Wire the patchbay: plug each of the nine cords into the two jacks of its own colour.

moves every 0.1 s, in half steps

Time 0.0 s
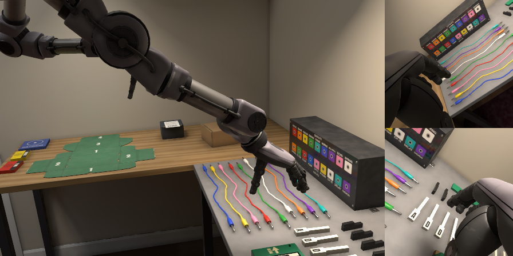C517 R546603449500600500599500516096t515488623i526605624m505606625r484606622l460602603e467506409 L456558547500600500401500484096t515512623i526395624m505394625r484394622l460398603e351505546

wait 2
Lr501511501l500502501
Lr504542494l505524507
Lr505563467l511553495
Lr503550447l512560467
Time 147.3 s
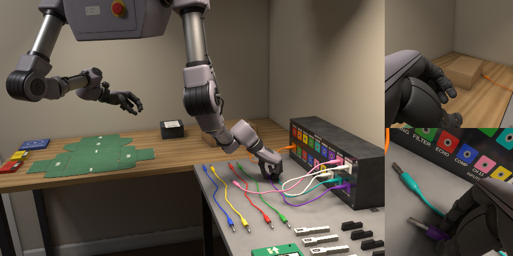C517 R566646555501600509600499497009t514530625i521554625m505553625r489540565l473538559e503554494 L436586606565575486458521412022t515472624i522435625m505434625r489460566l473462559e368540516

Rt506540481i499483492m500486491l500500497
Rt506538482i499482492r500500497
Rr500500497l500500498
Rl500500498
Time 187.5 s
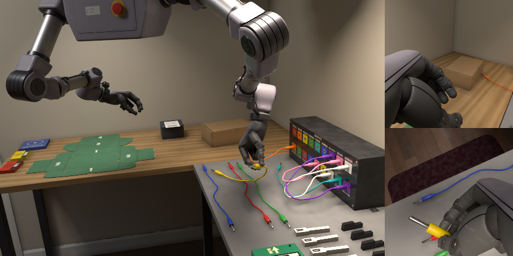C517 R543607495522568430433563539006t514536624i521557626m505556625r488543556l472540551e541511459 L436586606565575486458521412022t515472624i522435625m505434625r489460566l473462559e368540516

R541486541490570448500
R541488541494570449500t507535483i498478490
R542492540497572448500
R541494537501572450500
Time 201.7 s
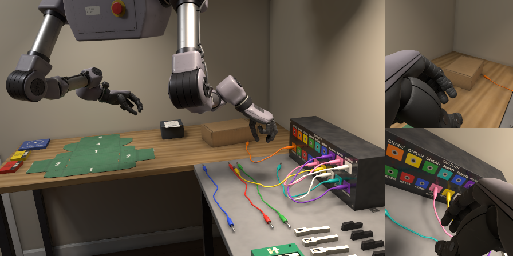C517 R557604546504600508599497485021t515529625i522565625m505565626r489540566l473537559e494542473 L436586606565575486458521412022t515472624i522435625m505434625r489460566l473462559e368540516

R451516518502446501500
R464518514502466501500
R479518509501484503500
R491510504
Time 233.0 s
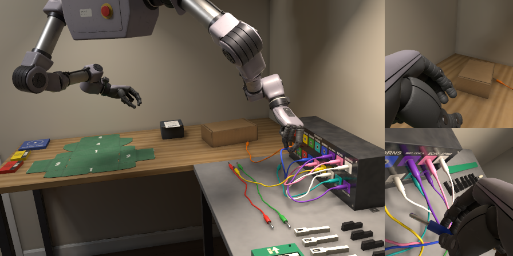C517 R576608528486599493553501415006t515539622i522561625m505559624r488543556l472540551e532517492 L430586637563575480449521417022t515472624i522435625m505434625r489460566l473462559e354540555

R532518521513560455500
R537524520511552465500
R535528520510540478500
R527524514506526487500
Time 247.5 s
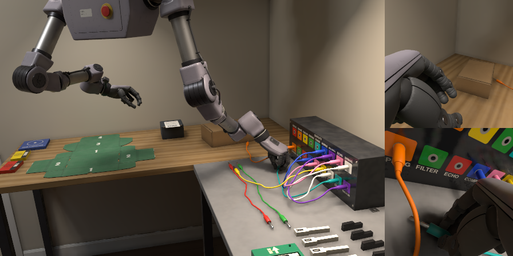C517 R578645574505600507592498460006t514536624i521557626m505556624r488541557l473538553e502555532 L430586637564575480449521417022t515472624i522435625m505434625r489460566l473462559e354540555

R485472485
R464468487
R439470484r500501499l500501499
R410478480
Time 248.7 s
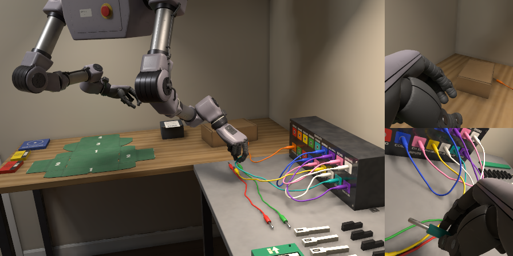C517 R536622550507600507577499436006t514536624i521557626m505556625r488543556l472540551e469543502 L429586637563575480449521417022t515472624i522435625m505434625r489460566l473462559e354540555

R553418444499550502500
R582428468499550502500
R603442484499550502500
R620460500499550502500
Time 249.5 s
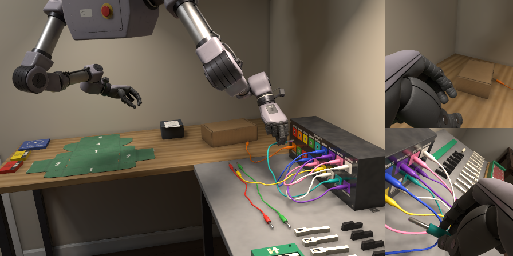C517 R574607544508600503521501402006t514536624i521557626m505556625r488543556l472540551e521536503 L430586637564575480449521417022t515472624i522435625m505434625r489460566l473462559e354540555

R561540509498510499500
R537534505
R518524504
hold
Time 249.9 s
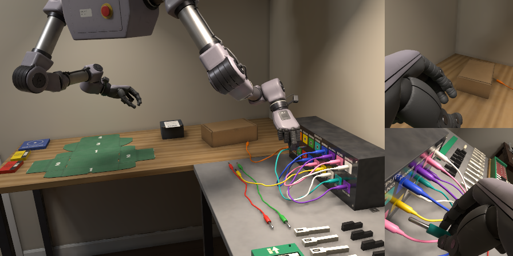C517 R584614545508600501516500401006t514536624i521557626m505556625r488543556l472540551e523541513 L430586637564575480449521416022t515472624i522435625m505434625r489460566l473462559e354540555

R502504501
hold
hold
R510500502500504500500
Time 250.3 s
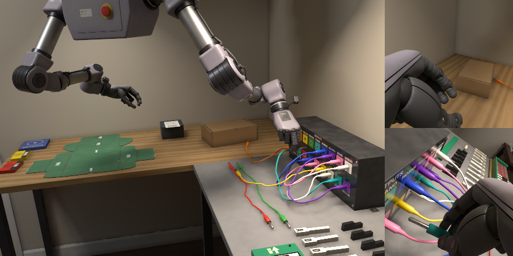C517 R584614546509600501516500401006t514536624i521557626m505556625r488543556l472540551e522541513 L430586637564575480449521417022t515472624i522435625m505434625r489460566l473462559e354540555

R523500503500508500500
R534500506500512500500
R537500505500512500500
R535500504500510500500
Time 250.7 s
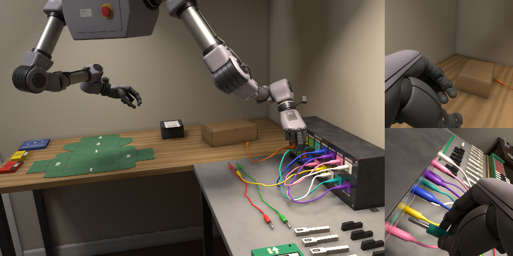C517 R591615547508600501508500400006t514536624i521557626m505556625r488543556l472540551e526542518 L430586637564575480449521417022t515472624i522435625m505434625r489460566l473462559e354540555

R527500503
R521500503t507533484i498478489
R514500502
R508498501
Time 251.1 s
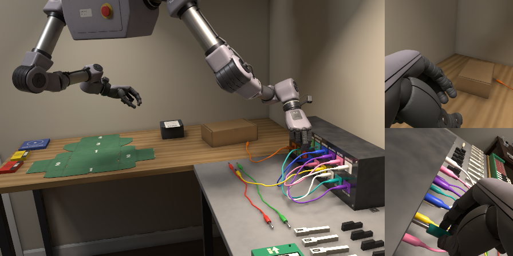C517 R595615547508600501507500400006t515535624i521557625m505556625r488543556l472540551e529542522 L430586637564575480449521417022t515472624i522435625m505434625r489460566l473462559e354540555

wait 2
R500500500
hold
R504500502
R506500501m500486493
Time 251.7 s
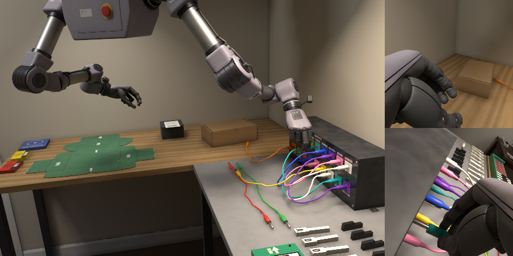C517 R595615547509600501507500400006t515535624i521557625m505556624r488543556l472540551e529542523 L430586637564575480449521417022t515472624i522435625m505434625r489460566l473462559e354540555

R510500502
R510498502
R510498502
R510498502
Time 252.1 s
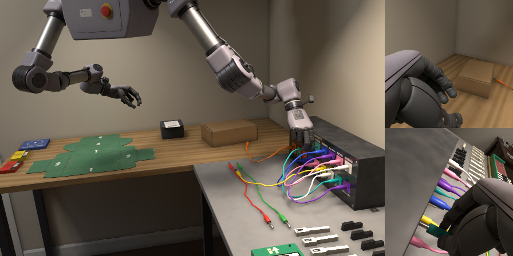C517 R597615547508600500507500400006t514535624i521557625m505556625r488543556l472540551e530542524 L429586637563575480449521417022t515472624i522435625m505434625r489460566l473462559e354540555

hold
hold
hold
R508500501t507536481i498476487m500484491
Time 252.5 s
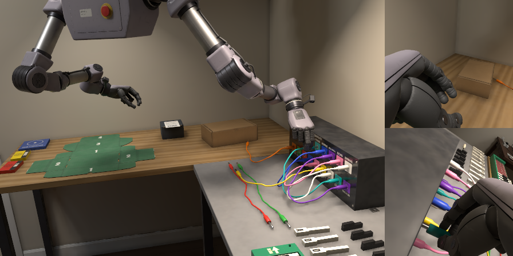C517 R597615548508600500507500400006t514535624i521557625m505556625r488543556l472540551e530542525 L430586637563575480449521417022t515472624i522435625m505434625r489460566l473462559e354540555

R513500501t508538479i498474486m500483490
R514496502t508539479
R514494504
R513492506
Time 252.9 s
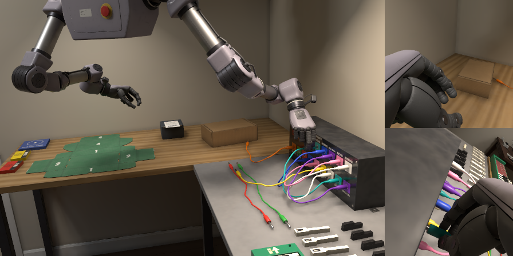C517 R598615548508600500507500400006t514535624i521556625m505556625r488543556l472540551e531542526 L429586637563575480449521417022t515472624i522435625m505434625r489460566l473462559e354540555

R515492506
R514494508
hold
hold
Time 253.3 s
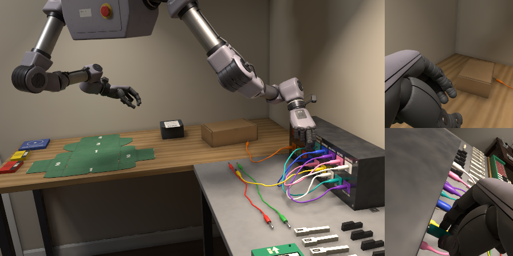C517 R599614548507600500507500400006t514535624i521556625m505556625r488543556l472540551e531542527 L429586637563575480449521417022t515472624i522435625m505434625r489460566l473462559e354540555

R515494506
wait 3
R513494506
hold
R515494506
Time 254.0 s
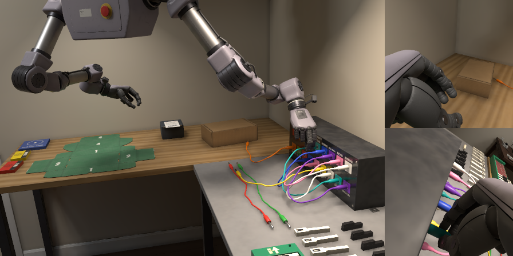C517 R599615548507600500507500400005t514535624i521556625m505556625r488543556l472540551e531542527 L429586637563575480449521417022t515472624i522435625m505434625r489460566l473462559e354540555

R515496505
R515494505
hold
R510492507t510539479i498474486
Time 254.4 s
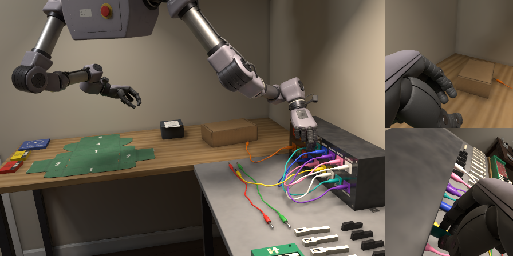C517 R600614548508600500507500400005t514535624i521556625m505556625r488543556l472540551e531542527 L429586637563575480449521417022t515472624i522435625m505434625r489460566l473462559e354540555

hold
R512494507
hold
hold
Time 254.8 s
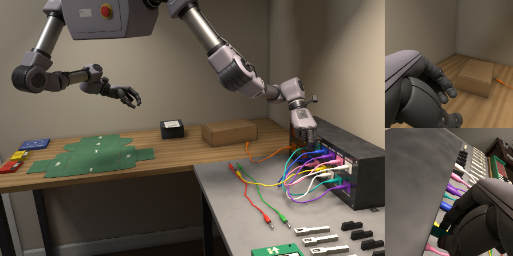C517 R600615548507600500507500400005t514536624i521556625m505556625r488543556l472540551e531542528 L429586637563575480449521417022t515472624i522435625m505434625r489460566l473462559e354540555

R516494507
R521494507
R523494508
R522492510
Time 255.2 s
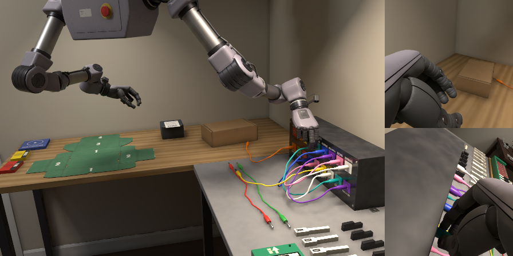C517 R601615548507600500507499400006t514536624i521556625m505556625r488543556l472540551e532542529 L429586637563575480449521417022t515472624i522435625m505434625r489460566l473462559e354540555

R518492508
R518492508
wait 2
R509496504t505521492i499486494m500491496
R500498500t500501500i500499500m500499500
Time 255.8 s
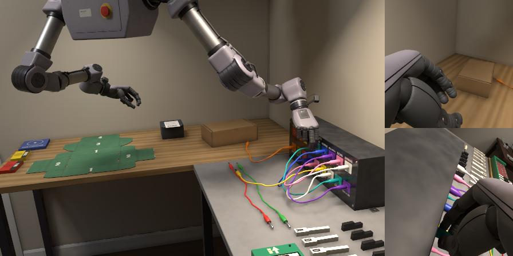C517 R601615548507600500507500400006t514535624i521556625m505556625r488543556l472540551e532542529 L429586637563575480449521416022t515472624i522435625m505434625r489460566l473462559e354540555

R500498500t500499500i500501500m500501500
R500500500
Rt500500499i500500499m500501499
Ri500500499
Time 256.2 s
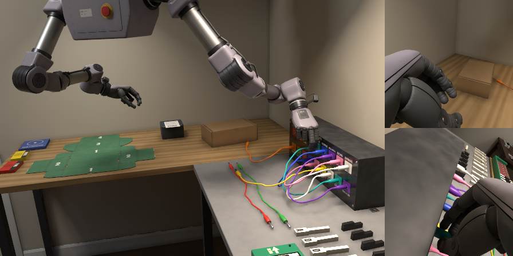C517 R601615548509600501507500400011t514533624i521559625m505558625r488543556l472540551e532542528 L430586637564575480449521417022t515472624i522435625m505434625r489460566l473462559e354540555

Rt500496500i500504500m500504500
Rt501494500i501508500m500508500r500498505l500499504
Ri501507500m500507500r500499505l501498506
Rt501498500i500503500m500503500r500499505l501498507
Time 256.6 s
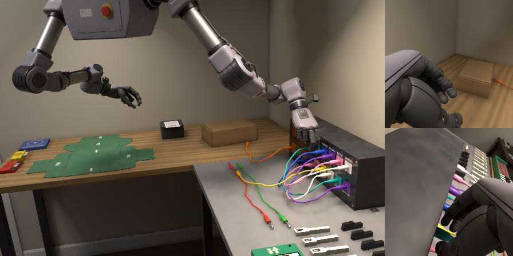C517 R601615548509600501507500400023t515527624i522566625m505565625r488541560l473538555e531542528 L430586637564575480449521417022t515472624i522435625m505434625r489460566l473462559e354540555

R498496499r500499505
R496488500r500499505l500500503
R487478499
R474472500500498500500l500500501
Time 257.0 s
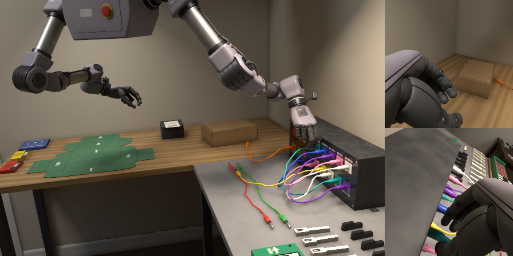C517 R600612548509600501507500400023t515528624i522566625m505565625r489540565l473538559e532541525 L430586637564575480449521417022t515472624i522435625m505434625r489460566l473462559e354540555

R449472502500490500500t500501500
R422478509502476501500
R402486520500456500500
R391496531499436502500
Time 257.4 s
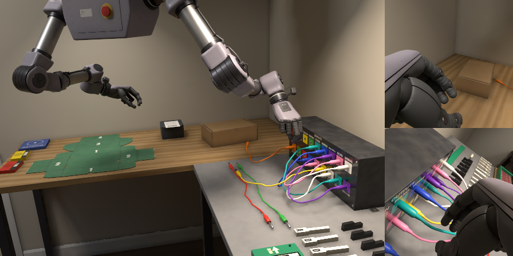C517 R582607551509600502530500405022t515529624i522565625m505565625r489540566l473538559e524540512 L430586637564575480449521417022t515472624i522435625m505434625r489460566l473462559e354540555

R390504542499422502500
R391508549500416500500
R395516556500414500500
R397524560500412500500
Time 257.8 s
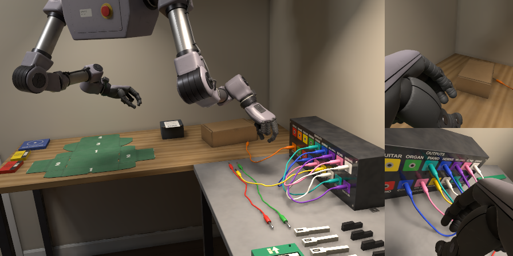C517 R563608560506600506573500432022t515529624i522565625m505565625r489540566l473538559e499546506 L430586637563575480449521417022t515472624i522435625m505434625r489460566l473462559e354540555

R398532563501408498500
R404542561501410498500
R417556555501416498500
R427570551503420499500
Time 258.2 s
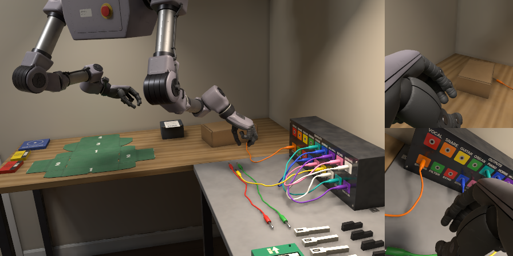C517 R542618574502600508600498495022t515529624i522565625m505565625r489540566l473538559e474546506 L430586637563575480449521417022t515472624i522435625m505434625r489460566l473462559e354540555

R442578542502434501500
R459578530502454501500
R476566520502472501500
R487546510
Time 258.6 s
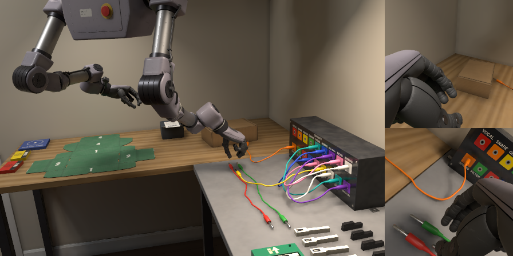C517 R534633579499600508597499525022t515529624i522565625m505565625r489540566l473538559e469547509 L430586637563575480449521417022t515472624i522435625m505434625r489460566l473462559e354540555

R496526505
hold
hold
hold
R497510503500504500500
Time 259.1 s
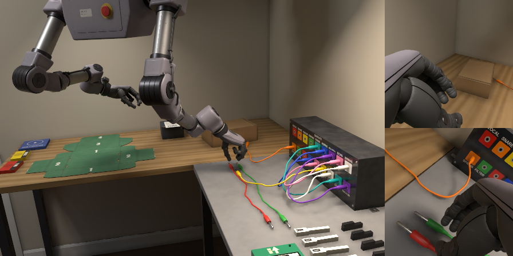C517 R534635579499600509597499525022t515529624i522565625m505565625r489540566l473538559e470548510 L430586637564575480449521417022t515472624i522435625m505434625r489460566l473462559e354540555

R494520508500510500500
R491532516500516500500
R491538516500518500500
R493536510500514500500
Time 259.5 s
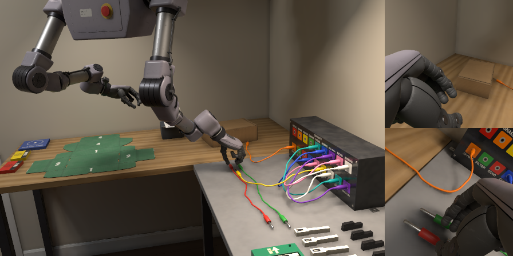C517 R532641582500600509599499515022t515529624i522565625m505565625r489540566l473538559e469551516 L430586637563575480449521417022t515472624i522435625m505434625r489460566l473462559e354540555

R497530503
R499522502
R500516500
R500510500
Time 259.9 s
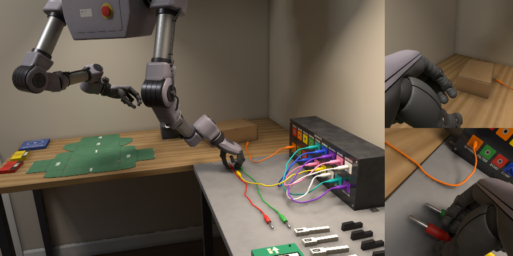C517 R532645582501600509599498512020t515529624i522565625m505562624r489540566l473538559e470552519 L430586637564575480449521417022t515472624i522435625m505434625r489460566l473462559e354540555

Ri500498500m500502501
Rt500504501i500495500m500499502
hold
Rt500505500i500495500m500498502
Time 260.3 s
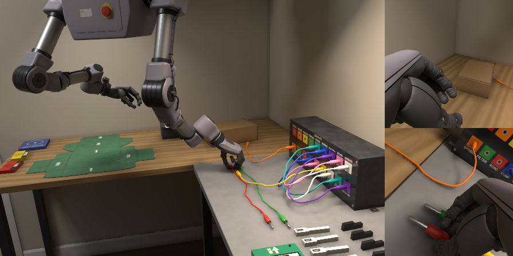C517 R532645582502600509599497512016t515530625i522562625m505560624r489540566l473538559e470552519 L430586637564575480449521417022t515472624i522435625m505434625r489460566l473462559e354540555

Rt500506500i500495500m500498501
Rt500501500i500495500m500498502
Rt500502499i500499499m500501500
Rt502516494i500494497m500496497r500500499l500500499
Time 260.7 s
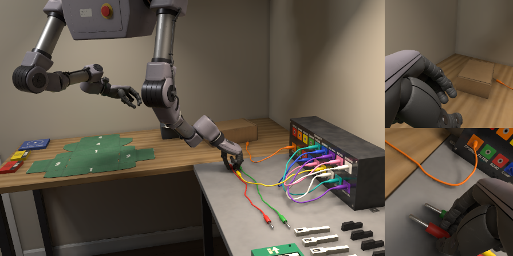C517 R532645582501600509599498512010t515532625i521558626m505556625r489540566l473538559e470552519 L430586637564575480449521417022t515472624i522435625m505434625r489460566l473462559e354540555

Rt504529488i499488495m500491494r500500497l500500497
Rt505536482i499483493m500486492
Rt505534484r500500497
Ri499482493r500500497l500500498
